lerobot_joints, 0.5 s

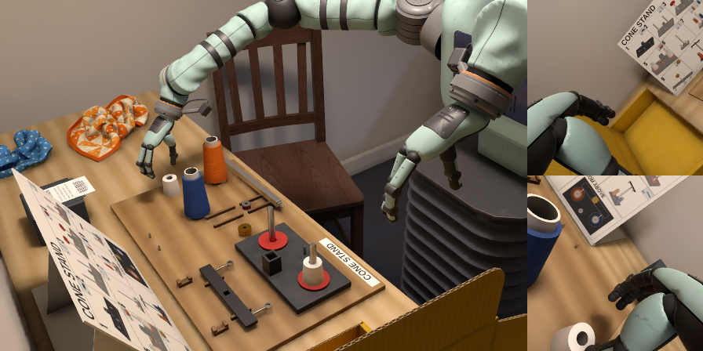R joints 79 70 -91 63 129 -37 -13, 633 -412 88, 0 1 -100, 94 33 0, 52, tips 12 7 104, 20 72 105, 5 71 105. L joints 89 84 -51 113 113 -101 83, 499 268 360, 0 0 -100, -100 0 0, 81, tips 13 10 103, 18 -89 104, 3 -90 105. Torso joints 240. Base. Camera 892 671 747, -36 -76 -54, -88 46 -6
{"right_j1.pos": 78.6, "right_j2.pos": 69.7, "right_j3.pos": -91.3, "right_j4.pos": 62.6, "right_j5.pos": 129.4, "right_j6.pos": -37.1, "right_j7.pos": -13.0, "right_grip.pos": 65, "right_thumb_x.pos": 12.5, "right_thumb_y.pos": 6.8, "right_thumb_z.pos": 104.5, "right_index_x.pos": 20.1, "right_index_y.pos": 71.6, "right_index_z.pos": 105.2, "right_middle_x.pos": 5.5, "right_middle_y.pos": 71.3, "right_middle_z.pos": 105.0, "left_j1.pos": 89.2, "left_j2.pos": 84.3, "left_j3.pos": -51.3, "left_j4.pos": 113.3, "left_j5.pos": 113.2, "left_j6.pos": -100.9, "left_j7.pos": 83.1, "left_grip.pos": 100, "left_thumb_x.pos": 12.7, "left_thumb_y.pos": 10.3, "left_thumb_z.pos": 103.3, "left_index_x.pos": 17.8, "left_index_y.pos": -89.0, "left_index_z.pos": 104.3, "left_middle_x.pos": 3.4, "left_middle_y.pos": -89.5, "left_middle_z.pos": 105.2, "t1.pos": 240.3, "forward.pos": 0.0, "left.pos": 0.0, "turn_left.pos": 0.0}

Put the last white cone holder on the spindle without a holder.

{"right_j1.pos": 76.3, "right_j2.pos": 70.5, "right_j3.pos": -92.7, "right_j4.pos": 65.7, "right_j5.pos": 125.9, "right_j6.pos": -31.9, "right_j7.pos": -11.0, "right_grip.pos": 57, "right_thumb_x.pos": 12.5, "right_thumb_y.pos": 9.3, "right_thumb_z.pos": 104.5, "right_index_x.pos": 20.1, "right_index_y.pos": 69.6, "right_index_z.pos": 105.2, "right_middle_x.pos": 5.5, "right_middle_y.pos": 69.3, "right_middle_z.pos": 105.0, "left_j1.pos": 89.2, "left_j2.pos": 84.2, "left_j3.pos": -51.3, "left_j4.pos": 113.2, "left_j5.pos": 113.2, "left_j6.pos": -100.9, "left_j7.pos": 83.1, "left_grip.pos": 100, "left_thumb_x.pos": 12.7, "left_thumb_y.pos": 10.3, "left_thumb_z.pos": 103.3, "left_index_x.pos": 17.8, "left_index_y.pos": -89.0, "left_index_z.pos": 104.3, "left_middle_x.pos": 3.4, "left_middle_y.pos": -89.5, "left_middle_z.pos": 105.2, "t1.pos": 240.2, "forward.pos": 0.0, "left.pos": 0.1, "turn_left.pos": 0.0}
